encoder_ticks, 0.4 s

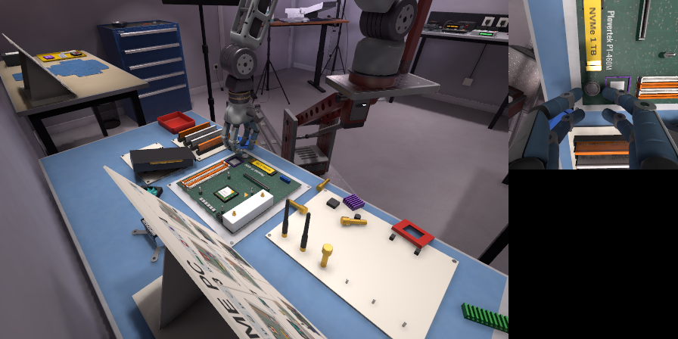R joints 74 48 106 -1 25 -14, 379 -522 37, 0 -1 -100, 51 -86 0, 28, tips 19 -22 147, 18 21 147, -18 21 147, -18 -21 147. Torso joints 504. Base. Camera 1050 -637 439, -79 18 -59, 23 97 -1
2889,2598,3255,2039,2335,1892,28,19,-22,147,18,21,147,-18,21,147,-18,-21,147,504,0,0,2048

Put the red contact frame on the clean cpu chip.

2887,2585,3258,2037,2345,1895,30,19,-23,147,18,23,147,-18,23,147,-18,-23,147,504,0,0,2048
